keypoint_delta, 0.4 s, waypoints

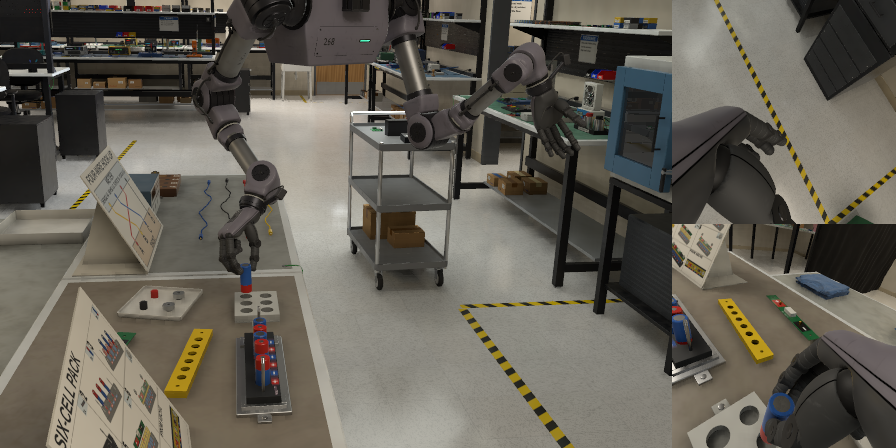R -196 566 1540, 23 93 -29, -79 0 -61, 20, tips 15 30 124, 22 65 125, 5 64 125, -11 40 59, -27 37 55. L 590 283 1730, 53 58 -61, -13 -66 -74, 96, tips 15 12 123, 26 -105 124, 5 -106 125, -16 -106 122, -40 -102 103. Base. Camera 672, 1 29 96, 100 -2 0

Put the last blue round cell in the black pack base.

R511440450488501491511500509t501509498i500496499m500495498r500501497l500500498 L500500500501500501500500501t500500500 B500500500
